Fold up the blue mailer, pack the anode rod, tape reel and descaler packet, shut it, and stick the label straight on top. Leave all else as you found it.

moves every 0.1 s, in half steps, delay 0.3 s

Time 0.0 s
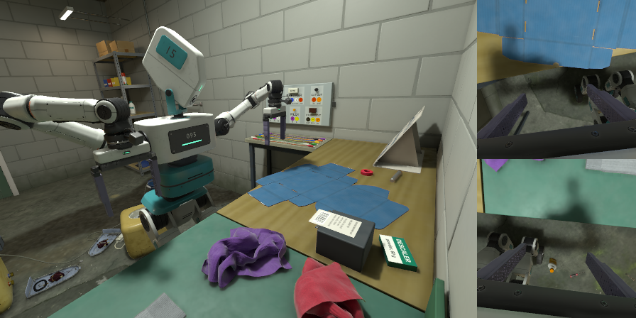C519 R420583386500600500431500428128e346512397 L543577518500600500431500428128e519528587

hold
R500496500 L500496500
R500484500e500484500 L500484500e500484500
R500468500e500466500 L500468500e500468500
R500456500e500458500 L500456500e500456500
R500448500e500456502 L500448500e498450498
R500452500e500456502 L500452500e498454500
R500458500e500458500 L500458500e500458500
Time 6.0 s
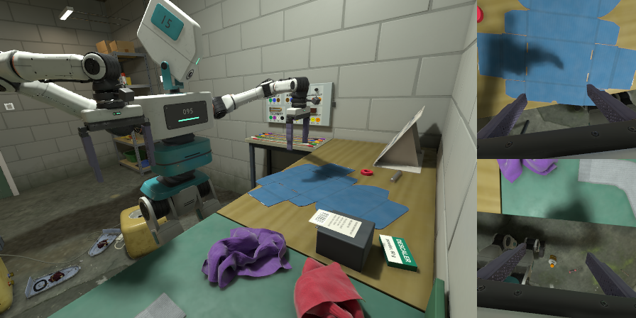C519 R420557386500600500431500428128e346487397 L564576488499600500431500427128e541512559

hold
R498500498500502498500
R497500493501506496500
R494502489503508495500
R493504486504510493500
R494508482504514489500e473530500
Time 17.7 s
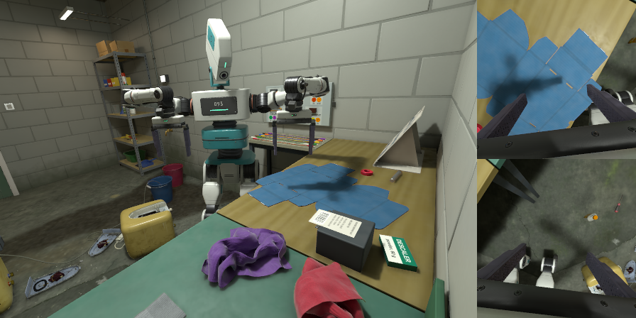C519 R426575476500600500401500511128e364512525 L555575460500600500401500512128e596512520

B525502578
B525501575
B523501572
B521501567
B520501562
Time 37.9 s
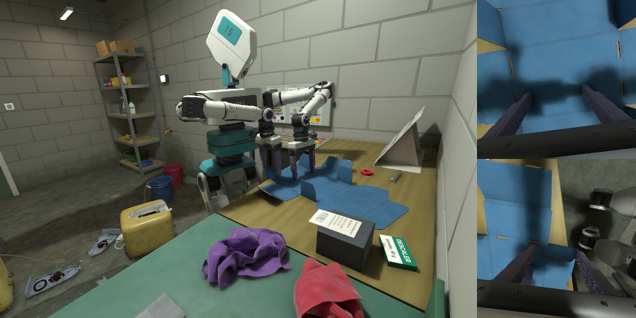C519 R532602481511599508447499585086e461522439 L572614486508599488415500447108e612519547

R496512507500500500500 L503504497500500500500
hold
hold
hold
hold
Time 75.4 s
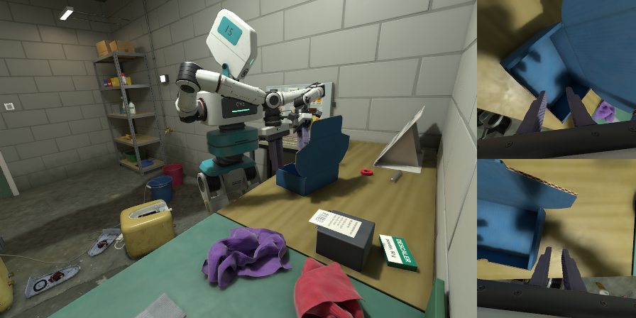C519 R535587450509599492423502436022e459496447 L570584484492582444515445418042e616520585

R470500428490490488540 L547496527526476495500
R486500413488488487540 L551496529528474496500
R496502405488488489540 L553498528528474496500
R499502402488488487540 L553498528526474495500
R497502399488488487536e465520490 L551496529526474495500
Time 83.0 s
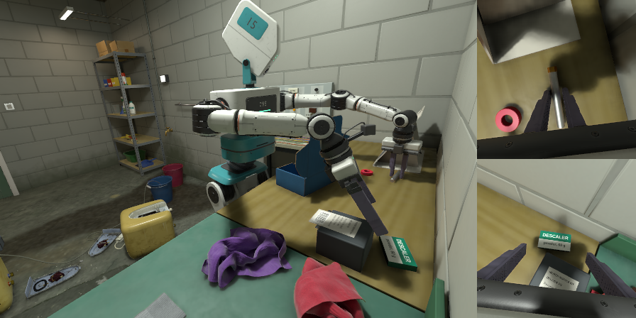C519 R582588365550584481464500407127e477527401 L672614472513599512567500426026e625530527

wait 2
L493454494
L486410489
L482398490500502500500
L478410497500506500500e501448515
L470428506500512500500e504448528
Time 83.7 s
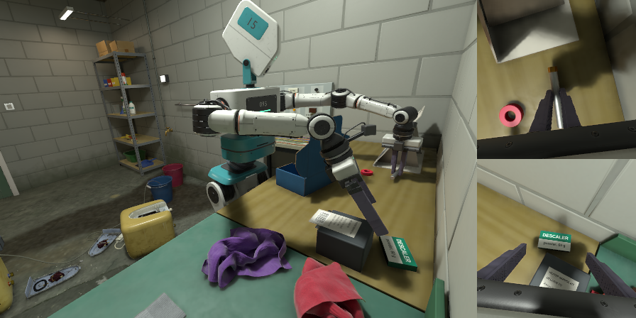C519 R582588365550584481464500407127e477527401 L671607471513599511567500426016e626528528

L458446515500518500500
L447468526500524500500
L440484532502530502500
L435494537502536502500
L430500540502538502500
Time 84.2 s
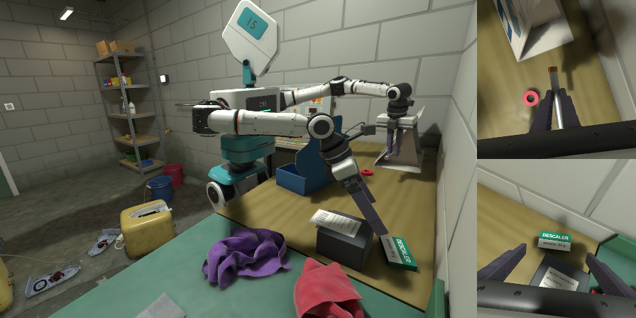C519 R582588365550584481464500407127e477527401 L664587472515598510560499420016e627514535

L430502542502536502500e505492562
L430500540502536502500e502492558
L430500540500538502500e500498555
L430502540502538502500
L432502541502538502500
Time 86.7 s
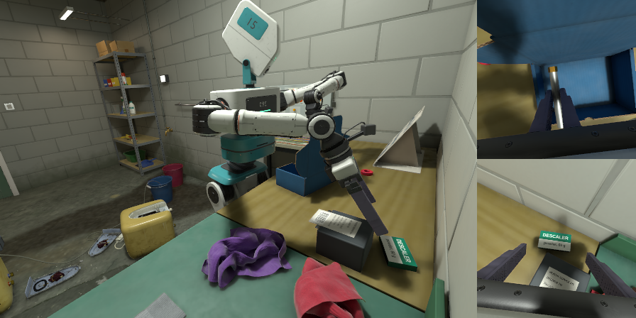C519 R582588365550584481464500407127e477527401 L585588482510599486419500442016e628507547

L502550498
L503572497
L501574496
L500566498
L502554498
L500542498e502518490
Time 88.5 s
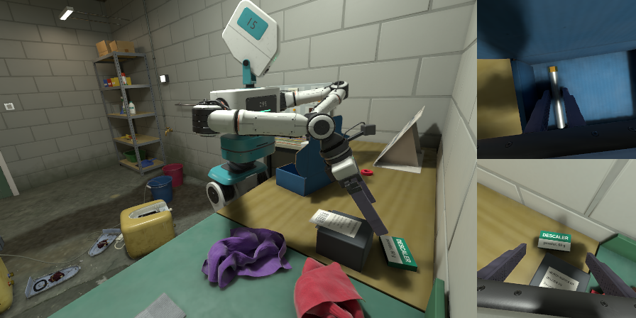C519 R582588365550584481464500407127e477527401 L586613481510598486419500442026e629520541

L494406517e490446528
L514428530
L535454544
L555476557
L568490564
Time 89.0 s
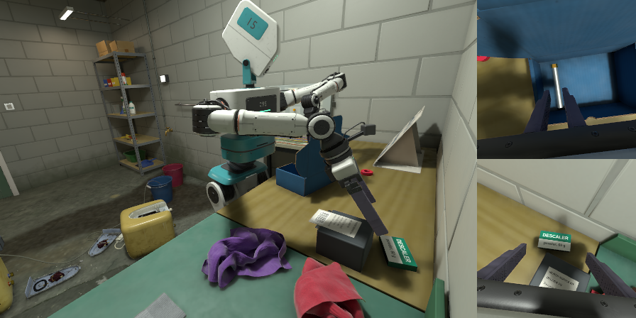C519 R582588365550584481464500407127e477527401 L585590485510598485419500442026e628509547

L574500557
L577504541502500498540
L581506522502500498540
L584510502502500498540
L587516484502498498540e501504506
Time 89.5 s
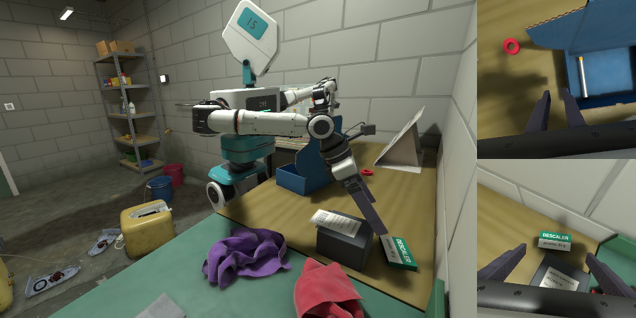C519 R582588365550584481464500407127e477527401 L602586500509598485419499442026e628514575

L589518468500498498524e505498485
L590516460e508498471
L591518458e510500463
L591518458e510502461
L582516460e509500457
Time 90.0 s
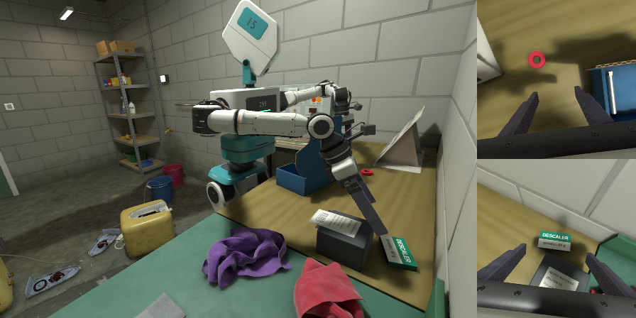C519 R582588365550584481464500407127e477527401 L626590497510599486419500441077e628518582

L551510474
hold
hold
L498498500498500500500
L500500498
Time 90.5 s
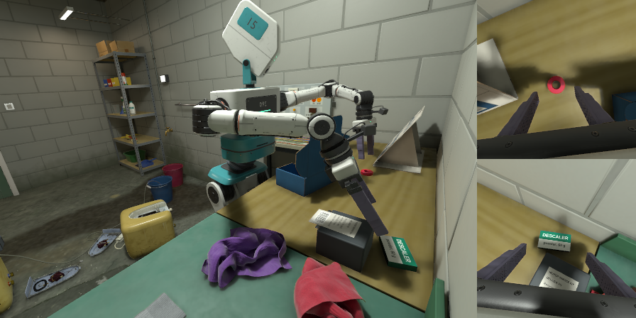C519 R582588365550584481464500407127e477527401 L645594488510599487419500441077e630518572

hold
L500506498500500500496
L503534497
L506564493
L508570491
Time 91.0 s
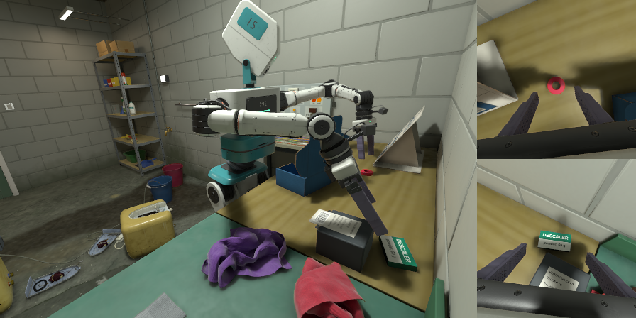C519 R582588365550584481464500407127e477527401 L645594488510598486419500441077e630518572

L506562491
L506550493500500500496
L503540495
L503522497498500498496
L500508500
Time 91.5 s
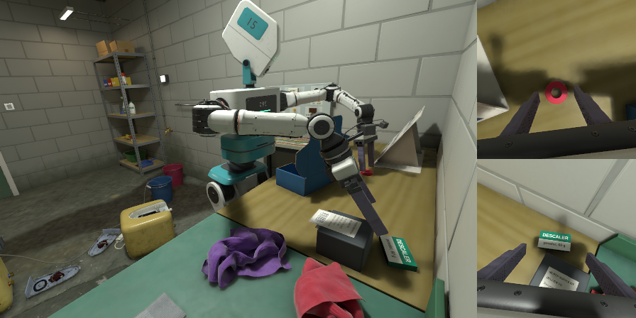C519 R582588365550584481464500407127e477527401 L646608486510599486419500441073e631523568

L500500500500500500496
hold
L500498500500500500496
hold
L500500500500500500496
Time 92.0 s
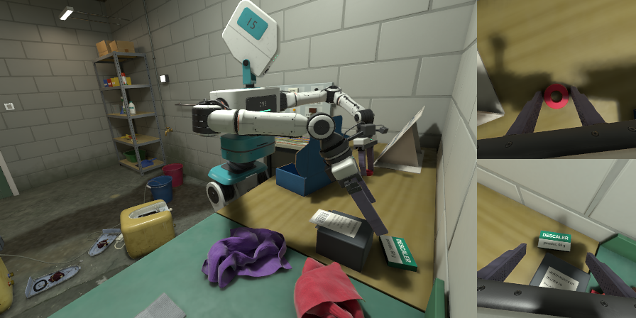C519 R582588365550584481464500407127e477527401 L647614486510598486419500441061e632525567

hold
L500500500500500500496
Le500494500
L500500500500500500496
hold
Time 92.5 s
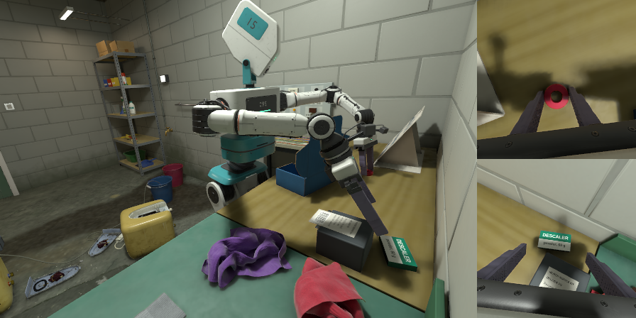C519 R582588365550584481464500407127e477527401 L647614486510598486419500441050e632525567

hold
hold
hold
L494454507
L489410514
L484400517
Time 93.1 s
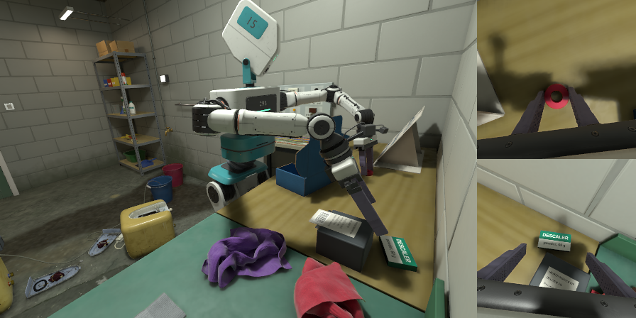C519 R582588365550584481464500407127e477526401 L647614486510598486419500441050e632525566

L478410518e491468525
L464428523
L447446527
L429468534
L416486537
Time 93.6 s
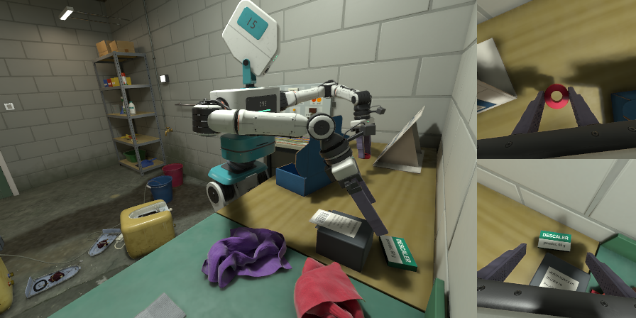C519 R582588365550584481464500407127e477527401 L642591490511598486419500441050e630519573

L408496538
L404500537e493498523
L404502526e497490503
L406502510e504484480
L408504490e509474447
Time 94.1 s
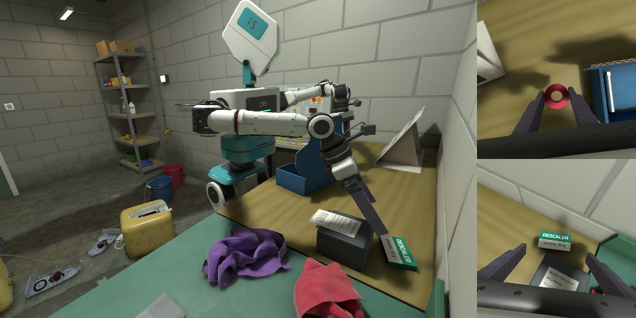C519 R582588365550584481464500407127e477527401 L621585499511598486419501441050e627518582

L410506470
L412506452
L414506443
L415508437e489468373
L416508435e476472374
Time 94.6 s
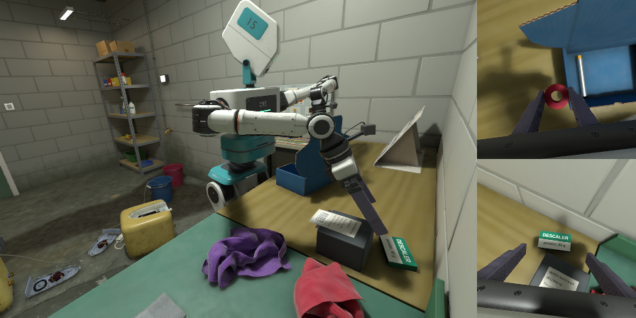C519 R582588365550584481464500407127e477527401 L595586498511598486419501441050e629512572

L415506437e466480380
L421504440e462488394
L453504463e476494440
L484502488
hold
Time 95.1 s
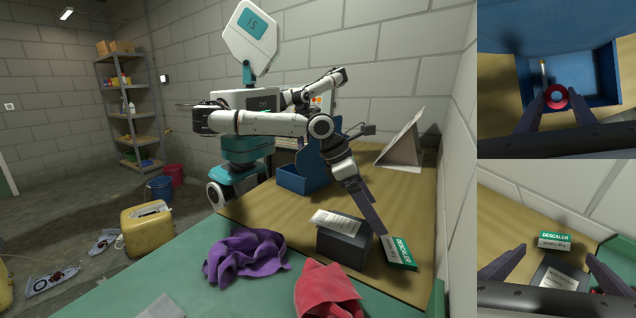C519 R582588365550584481464500407127e477527401 L572588481511599487419501441050e624504536

hold
hold
hold
L502532500
L502564498
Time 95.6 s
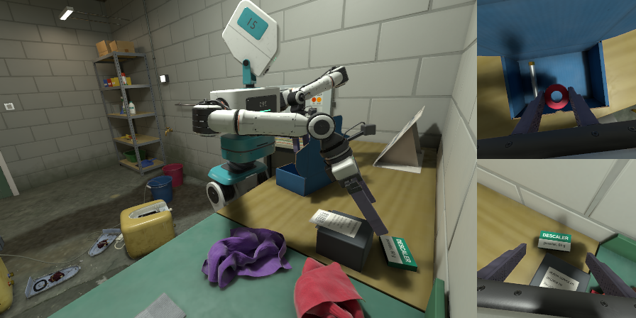C519 R582588365550584481464500407127e477527401 L567588478510599486419500441050e620503528

L500576498
L500574500
L500562502
L500548500
L500534500e498516489
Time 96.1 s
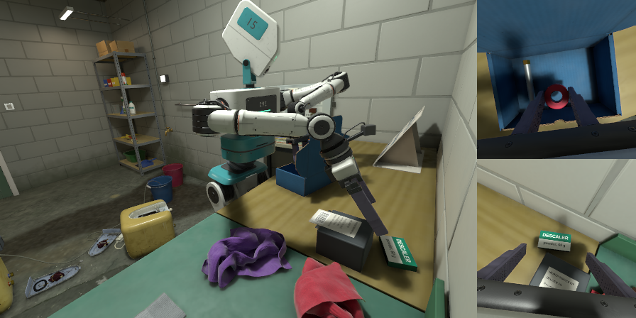C519 R582588365550584481464500407127e477527401 L568600477510599486419500442050e621509525

L500524500500500500510
L500512500
hold
hold
hold
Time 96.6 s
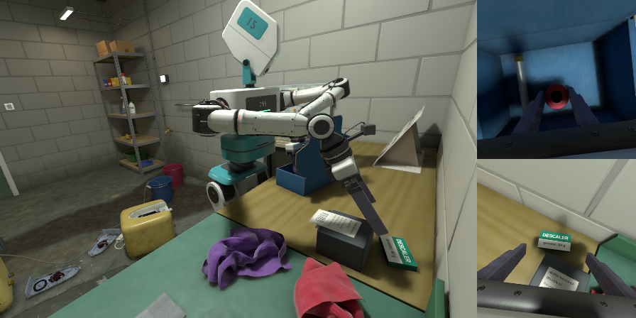C519 R582588365550584481464500407127e477527401 L568613477510599486419500441050e621516521

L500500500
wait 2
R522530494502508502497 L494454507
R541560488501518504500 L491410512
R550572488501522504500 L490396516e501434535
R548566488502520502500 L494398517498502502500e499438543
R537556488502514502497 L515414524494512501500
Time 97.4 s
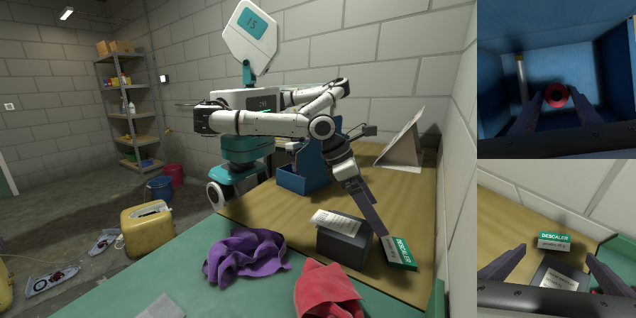C519 R583591364549585480462500408127e480528402 L567609478510599486419500441060e621514522

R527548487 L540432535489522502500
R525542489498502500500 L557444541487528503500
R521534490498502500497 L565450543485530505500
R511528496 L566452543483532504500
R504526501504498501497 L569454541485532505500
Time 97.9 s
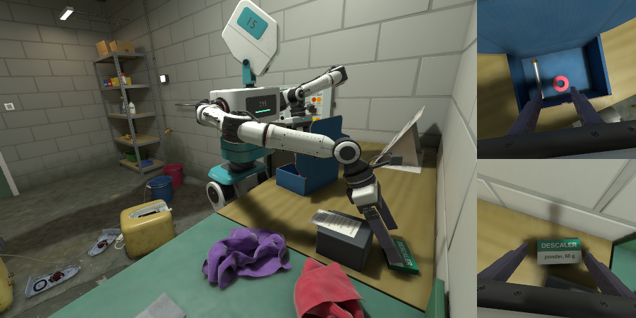C519 R594606361543587475449501414121e498536408 L568585483509598482415498447060e625502541

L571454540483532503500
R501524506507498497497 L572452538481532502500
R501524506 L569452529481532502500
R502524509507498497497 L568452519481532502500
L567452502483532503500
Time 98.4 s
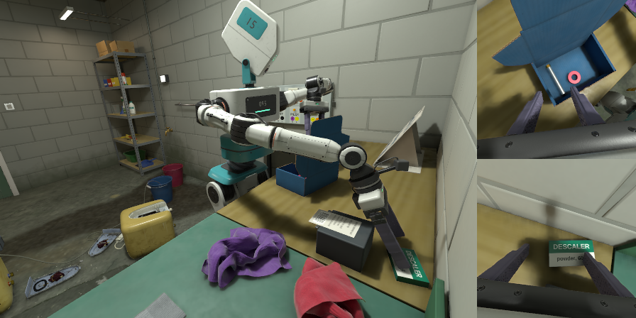C519 R597610358542586472448497415115e504538411 L588569497495593463403486479060e625517588

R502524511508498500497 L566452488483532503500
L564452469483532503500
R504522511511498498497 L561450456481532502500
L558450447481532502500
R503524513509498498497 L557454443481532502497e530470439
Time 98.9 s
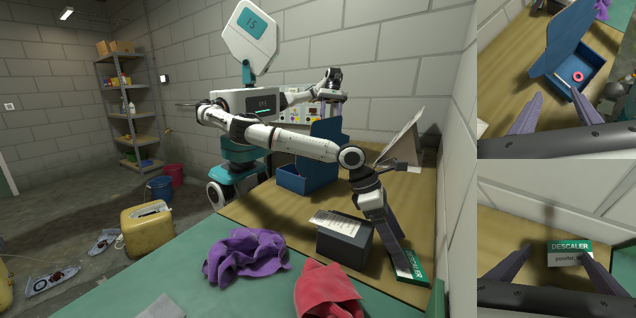C519 R597610358542586470448496415109e503538411 L606555501478584450402482512060e617526604

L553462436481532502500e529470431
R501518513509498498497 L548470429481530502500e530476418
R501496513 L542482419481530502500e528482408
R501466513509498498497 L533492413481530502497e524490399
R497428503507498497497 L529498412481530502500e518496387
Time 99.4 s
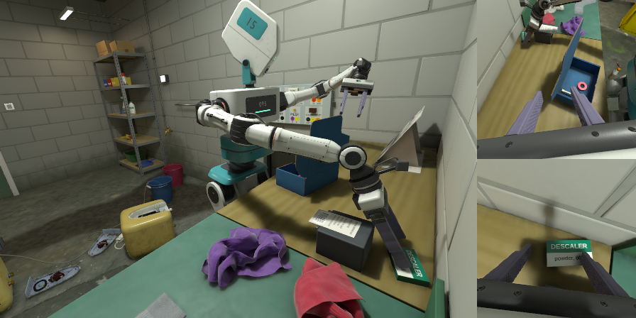C519 R597610358542586470447496415105e503538411 L622542487459574446412484545060e625519589

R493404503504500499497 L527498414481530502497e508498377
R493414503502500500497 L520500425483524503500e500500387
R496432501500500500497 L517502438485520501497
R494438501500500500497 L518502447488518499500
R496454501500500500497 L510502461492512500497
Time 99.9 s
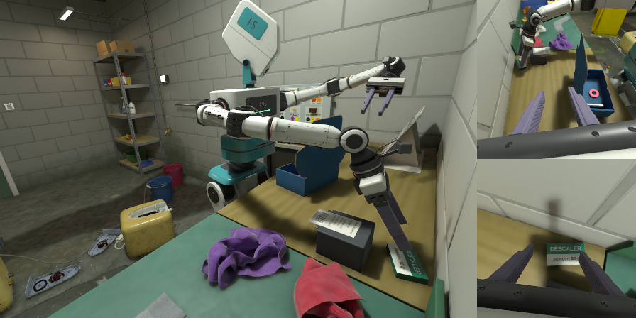C519 R597596359543587474448500414097e500531409 L631539464440563450431491572050e631516558

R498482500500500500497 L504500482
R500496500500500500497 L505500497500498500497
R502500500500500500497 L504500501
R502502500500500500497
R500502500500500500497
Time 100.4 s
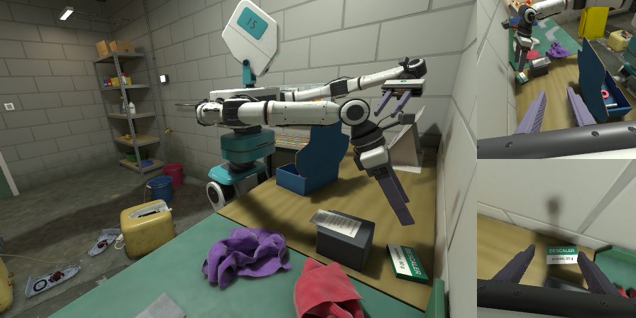C519 R595583359543587474448500414090e498524408 L633539451432557454442498582044e627517534

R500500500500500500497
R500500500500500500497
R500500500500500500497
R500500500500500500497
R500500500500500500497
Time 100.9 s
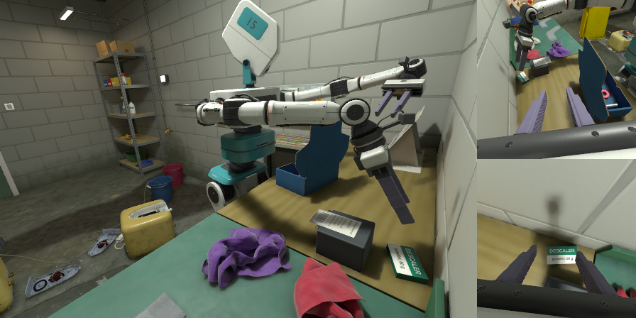C519 R595583360543587474448500414082e498524408 L634539451433557453441498581041e627517535

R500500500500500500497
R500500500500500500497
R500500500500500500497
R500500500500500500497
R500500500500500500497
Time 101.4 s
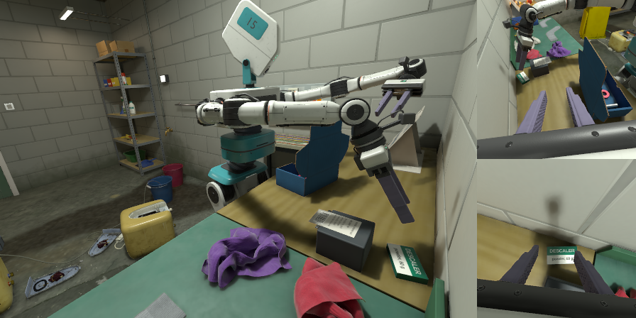C519 R595583359543587474448500415075e498524408 L634539451433557453441498581041e627517535

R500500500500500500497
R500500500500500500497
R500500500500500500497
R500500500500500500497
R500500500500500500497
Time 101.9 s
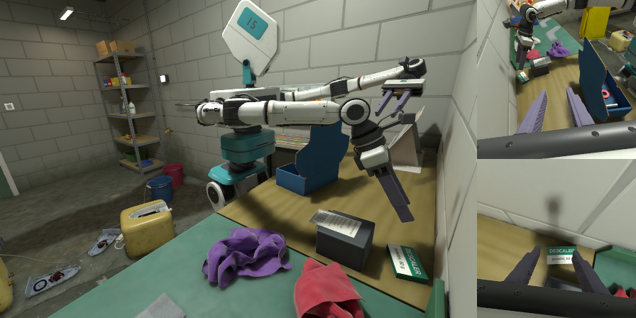C519 R595582359543587474448500415067e498524408 L634539451433557453441498581041e627517535

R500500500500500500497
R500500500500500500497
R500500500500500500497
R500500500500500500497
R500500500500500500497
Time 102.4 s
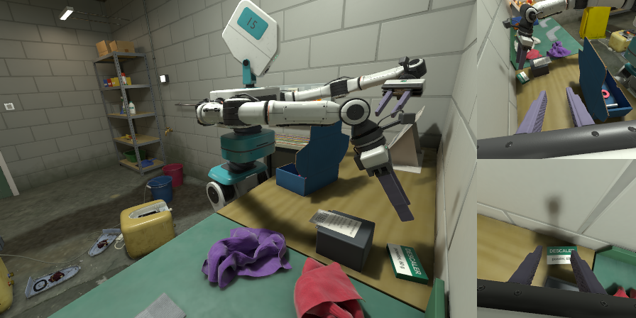C519 R595582359543587474448500415060e498524408 L634539451433557453441498581041e627517535

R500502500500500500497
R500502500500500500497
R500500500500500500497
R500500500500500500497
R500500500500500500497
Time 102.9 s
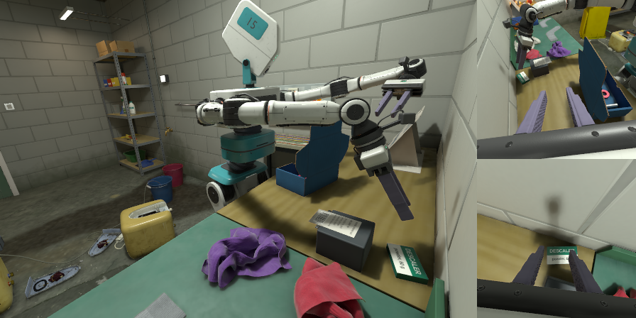C519 R595582359543587474448500415052e498524408 L634539451433557453441498581041e627517535

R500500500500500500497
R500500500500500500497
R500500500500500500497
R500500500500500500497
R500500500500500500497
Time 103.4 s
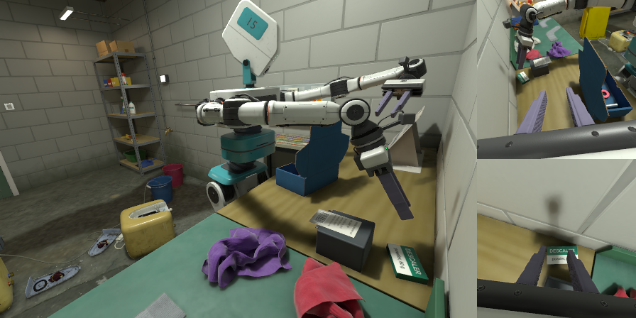C519 R595583359543587474448500415045e498524408 L634539451433557453441498581041e627517535

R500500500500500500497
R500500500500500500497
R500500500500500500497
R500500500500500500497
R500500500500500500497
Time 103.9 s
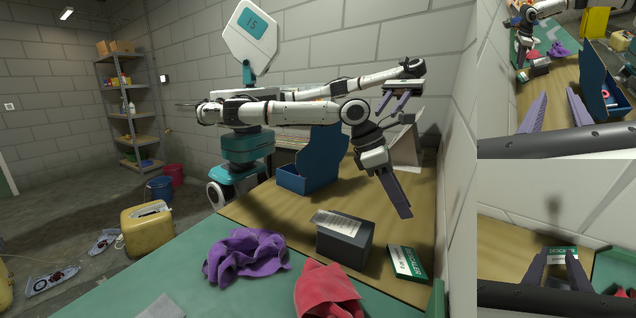C519 R595583359543587474448500415037e498524408 L634539451433557453441498581041e627517535

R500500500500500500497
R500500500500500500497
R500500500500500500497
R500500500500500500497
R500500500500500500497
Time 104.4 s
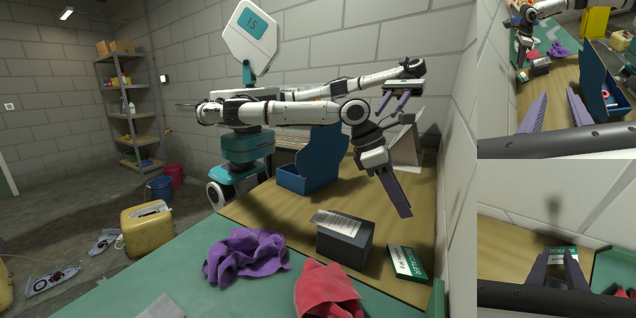C519 R595583359543587474448500415030e498524408 L634539451433557453441498581041e627517535

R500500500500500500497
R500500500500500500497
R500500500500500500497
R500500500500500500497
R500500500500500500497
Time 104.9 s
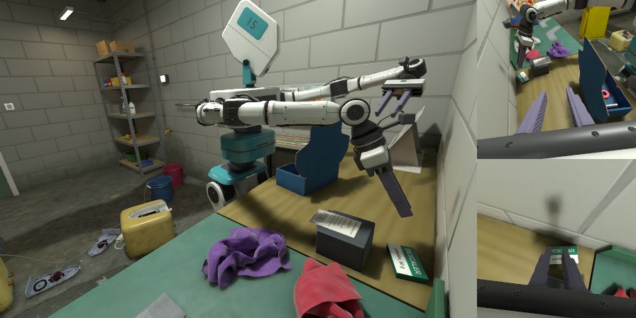C519 R595583359543587474448500415022e498524408 L634539451433557453441498581041e627517535

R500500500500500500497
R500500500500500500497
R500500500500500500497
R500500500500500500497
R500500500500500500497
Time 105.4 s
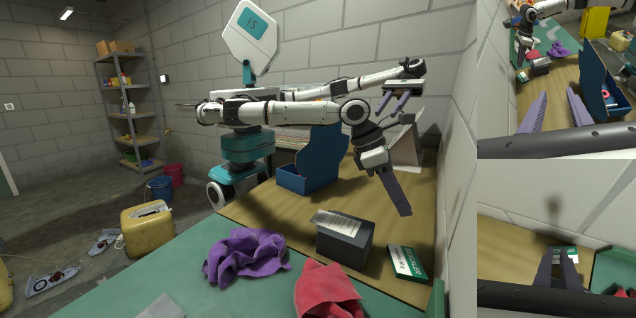C519 R595583359543587474448500415015e498524408 L634539451433557453441498581041e627517535

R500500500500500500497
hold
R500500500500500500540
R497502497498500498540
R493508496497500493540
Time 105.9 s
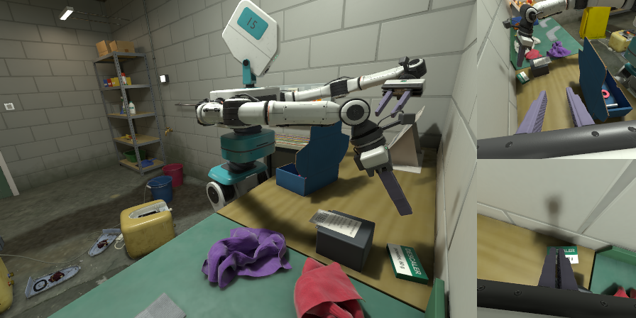C519 R595583359543587474448500415005e498524408 L634539451433557453441498581041e627517535

R489512494495500493540
R489512494495500493540
R489510494495500493540
R489512494495502493540
R487522493497500493540
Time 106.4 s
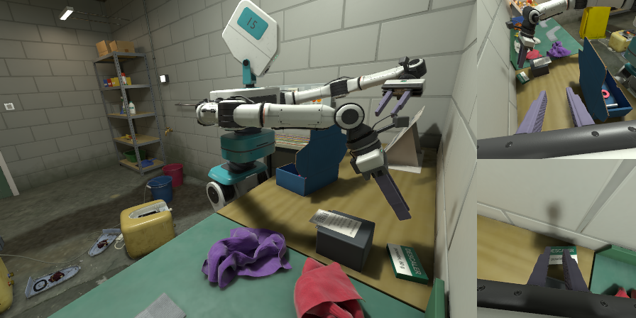C519 R594584359546584472448500415036e494525406 L634539451433557453441498581041e627517535

R485536493498500498540
R483542492500500500530
R485542493
R489530494
R497512497
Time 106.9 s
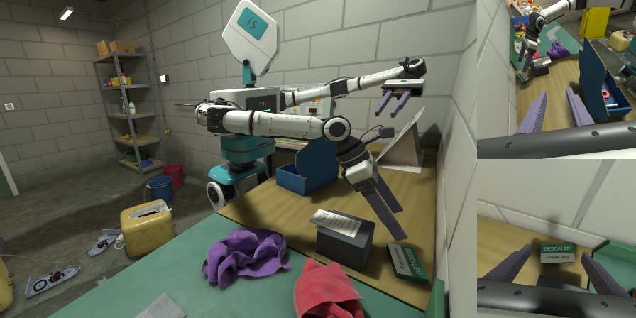C519 R591589357550581469448500415107e487528404 L634539452433557453441498581041e627517535

R500502500
hold
hold
hold
hold
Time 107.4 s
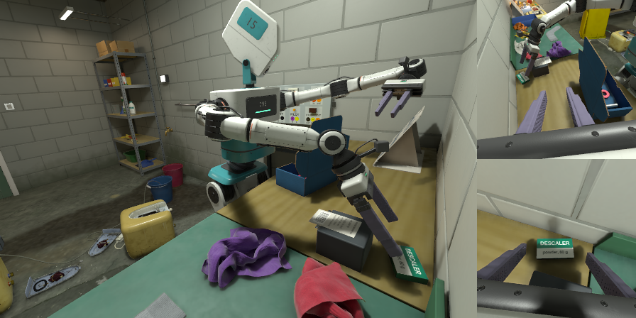C519 R588596356550581469448500415127e485531403 L634539451433557453441498581041e627517535

R499498504
R497496503
R498498500
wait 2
R513534495500500500497
R525566489
R525564487
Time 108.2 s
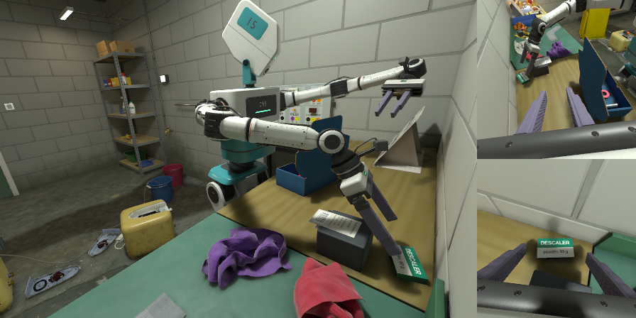C519 R588596356550581469448500415127e485531403 L634539451433557453441498581041e627517535

R521542486
R519532488
R519528490500500500497
R512518492
hold
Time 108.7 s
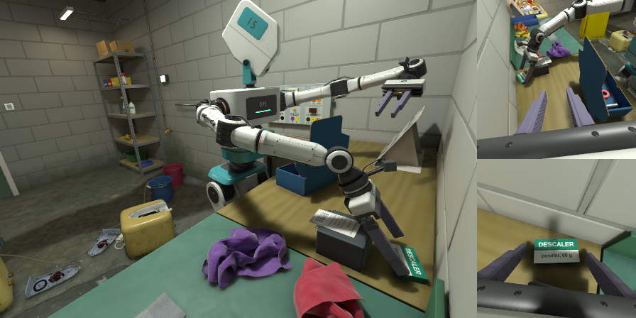C519 R593608353550581469448500415124e493538406 L634539451433557453441498581041e627517535

hold
R500498500500500500497
hold
R500500500500500500497
hold
